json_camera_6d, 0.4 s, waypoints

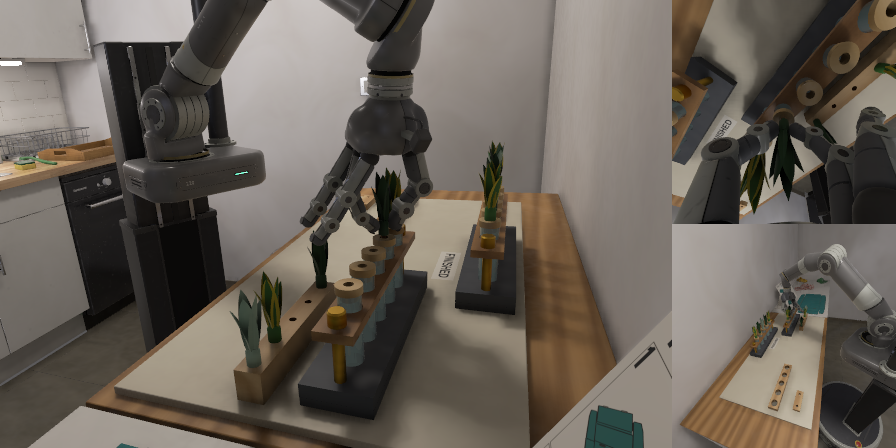R 70 -9 693, 0 91 41, -96 12 -26, 12, tips 0 -18 175, 30 106 171, 0 16 178, -30 106 171. Camera 380, -5 -95 -30
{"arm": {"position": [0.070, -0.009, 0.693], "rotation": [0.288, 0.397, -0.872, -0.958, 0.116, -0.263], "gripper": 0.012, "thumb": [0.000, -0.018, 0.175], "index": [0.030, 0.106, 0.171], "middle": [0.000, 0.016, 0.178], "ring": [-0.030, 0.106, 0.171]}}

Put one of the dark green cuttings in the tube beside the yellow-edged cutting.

{"arm": {"position": [0.071, -0.002, 0.695], "rotation": [0.288, 0.396, -0.872, -0.958, 0.117, -0.263], "gripper": 0.000, "thumb": [0.000, -0.015, 0.174], "index": [0.030, 0.112, 0.167], "middle": [0.000, 0.011, 0.175], "ring": [-0.030, 0.109, 0.169]}}
